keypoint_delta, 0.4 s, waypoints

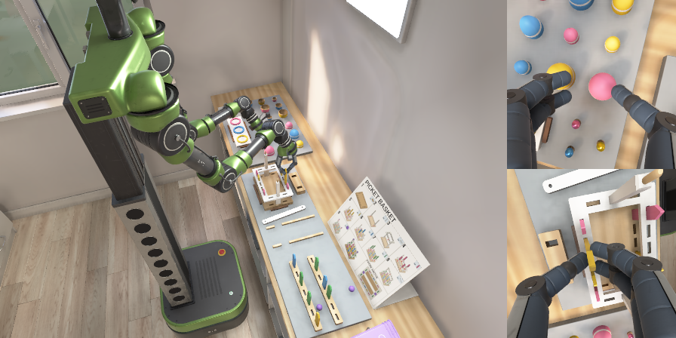R 75 1130 1088, -8 98 -20, -98 -12 -16, 1, tips 0 -11 145, 12 7 146, -12 8 146. L -8 1166 1396, 39 88 29, 40 12 -91, 43, tips 0 31 145, 12 -30 146, -12 -29 146. Base. Camera 2070, -5 71 70, 100 7 0

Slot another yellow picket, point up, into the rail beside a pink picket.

R500545500496499500505500501t500510496i500493497m500491496 L500500500502500495498499504t500500500i500500500m500500500 B500500500
